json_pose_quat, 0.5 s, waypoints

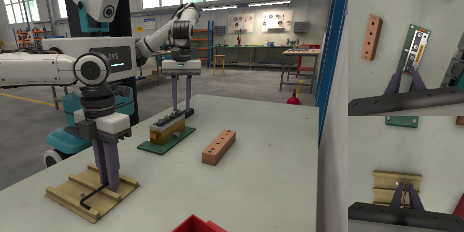R 442 -326 826, 0 0 -100, 100 -3 0, 20. L 418 46 900, -1 -3 -100, -89 -45 2, 33. Base. Camera 819 -623 1137, -52 79 -33, 84 54 -3
{"right": {"position": [0.442, -0.326, 0.826], "rotation": [0.000, -0.719, -0.695, -0.002], "gripper": 0.020}, "left": {"position": [0.418, 0.046, 0.900], "rotation": [0.014, 0.852, -0.523, 0.002], "gripper": 0.033}, "base": [0.000, 0.000, 0.000]}

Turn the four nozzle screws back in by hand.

{"right": {"position": [0.442, -0.325, 0.826], "rotation": [0.000, -0.719, -0.695, -0.001]}, "left": {"position": [0.397, 0.007, 0.900], "rotation": [0.000, 0.853, -0.522, 0.002], "gripper": 0.030}, "base": [0.000, 0.000, 0.001]}
